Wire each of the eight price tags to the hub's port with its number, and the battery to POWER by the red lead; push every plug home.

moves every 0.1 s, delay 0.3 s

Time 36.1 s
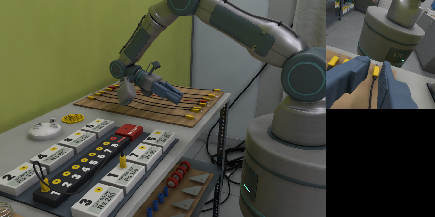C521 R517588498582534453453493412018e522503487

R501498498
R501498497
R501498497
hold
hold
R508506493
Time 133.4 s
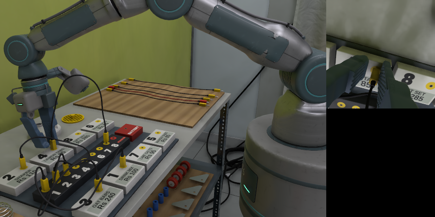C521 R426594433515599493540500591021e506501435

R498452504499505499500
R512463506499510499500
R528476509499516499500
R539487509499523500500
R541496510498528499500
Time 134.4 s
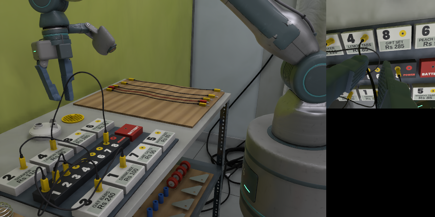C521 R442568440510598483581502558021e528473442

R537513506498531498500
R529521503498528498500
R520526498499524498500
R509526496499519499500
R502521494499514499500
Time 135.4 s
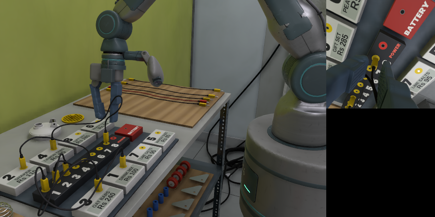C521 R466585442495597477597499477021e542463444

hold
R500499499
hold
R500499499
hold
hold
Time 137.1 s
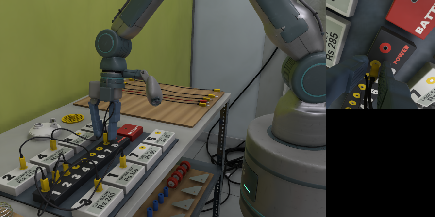C521 R465596437494597476597500477021e536467443

hold
R500499500
R499499500500500500479
hold
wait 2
R501497500
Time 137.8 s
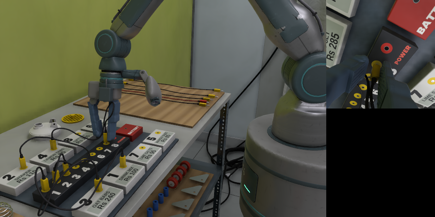C521 R464596437494597476597500477014e536467443

R500491499500501501500
R500483498500504502500
R499479497500509500500
R499483496499515497500
R498487495499521494500
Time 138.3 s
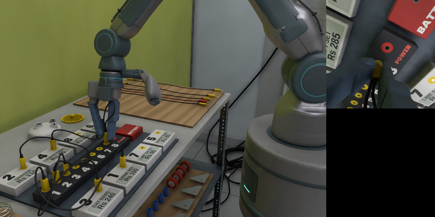C521 R464593437493597477597501474011e538466443

R498486495500525493500
R498484494500528493500
R498483494500530493500
R498483494500531493500
R497483493501530493500
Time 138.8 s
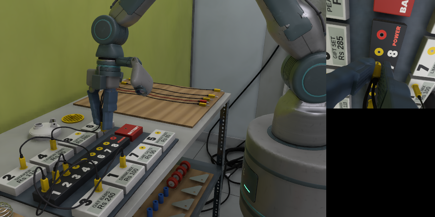C521 R463585435493598479579492439010e541463440

R496484492501531494500
R497485492501531494500
R497485491501531495500
R496485490502531495500
R495487489502531495500
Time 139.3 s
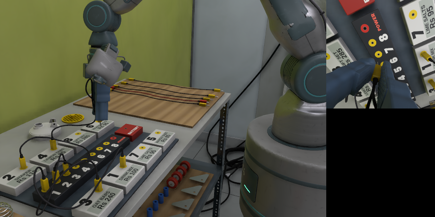C521 R460577431495599485531487406010e543462437

R495488488502531495500
R495490488502531496500
R494491487503531497500
R494493486503532497500
R494494486503532497500
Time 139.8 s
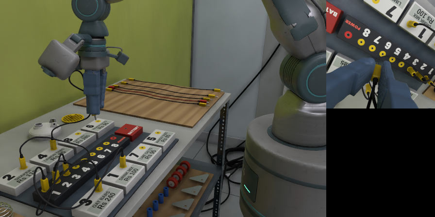C521 R457570425497600492468492406010e543462433

R493495486504531498500
R493497486504531499500
R494499485505531499500
R493500486505532500500
R493501486505532500500
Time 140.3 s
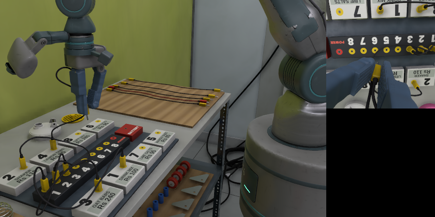C521 R453569418499600500424499435010e540464428

R494503487505531501500
R495506489506531501500
R496509490506531501500
R497511492506530501500
R498512494507528501500
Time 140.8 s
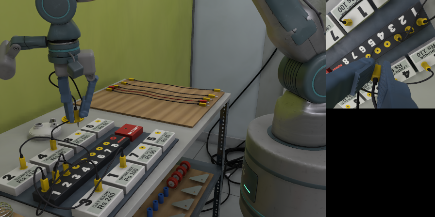C521 R449570411501599510401503488010e534469422

R499512496506524501500
R499513497505518501500
R501516499504511500500
R501518500502506499500
R501511500
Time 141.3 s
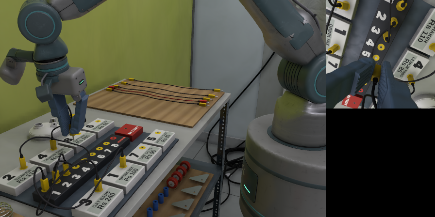C521 R447577407507598519406500534010e528476416

R501503501500501499500
hold
hold
hold
hold
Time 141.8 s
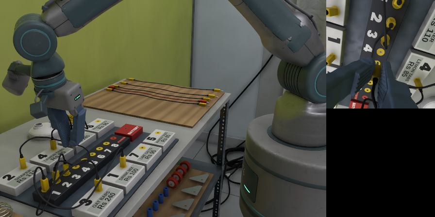C521 R448583407510597521408500540010e525479415

hold
R502498502
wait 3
R499511501
R499522501
R499523501
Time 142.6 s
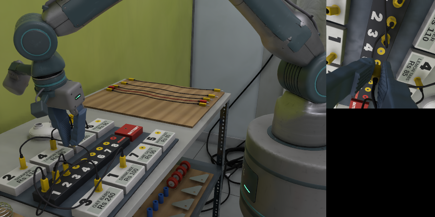C521 R448582407510597521408500540010e525479415

R500515501
R501509501
R501507501
R501507501
R501506501
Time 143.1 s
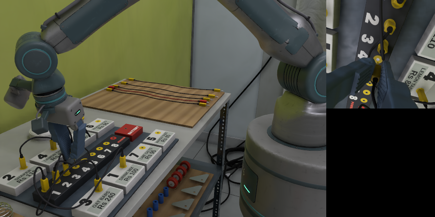C521 R447592408510597521408500540010e521483414

R501503501
hold
hold
R501505501
R501508501
R501510501
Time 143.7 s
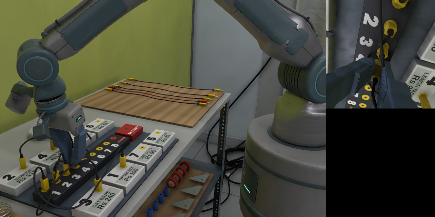C521 R447595408510597521408501540010e520484414

R501510501
R501511501
R501512501
hold
hold
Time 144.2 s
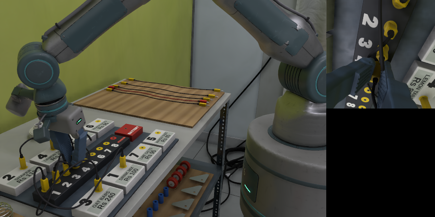C521 R447597408510597521408500540010e519485414

R500504501
R500500501500500500510
R500499501500500500507
hold
R502498501
R502495500500500501500
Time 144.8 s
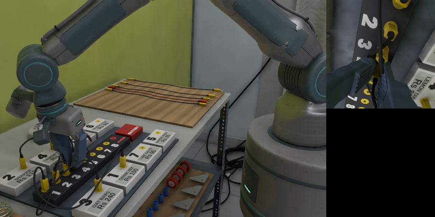C521 R447597408510597522408501540020e519486414

R499486497499499503500
R496475493499499504500
R495462490498499506500
R494453488497498508500
R494447488497498509500
